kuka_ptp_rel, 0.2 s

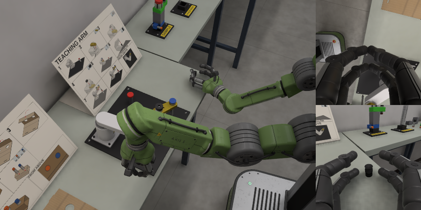R joints -16 -16 39 36 58 67 15, 554 -278 38, 76 -64 -12, -64 -77 0, 37, tips 18 -27 147, 18 26 147, -18 26 146, -18 -26 147. L joints 17 32 34 51 70 -160 -126, 606 357 239, 0 1 -100, 100 1 0, 0, tips 19 5 146, 18 -8 146, -18 -5 146, -18 8 146. Torso joints 835. Base. Camera 417 774 1155, 18 -58 -80, -95 -30 0

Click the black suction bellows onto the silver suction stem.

R: PTP_REL {A1 1.19, A2 2.08, A3 -1.68, A4 -1.23, A5 -1.04, A6 -0.94, A7 1.58}
R: GRIP(36.6)
L: PTP_REL {A1 0.02, A2 -0.10, A3 0.13, A4 0.01, A5 0.07, A6 -0.07, A7 0.05}
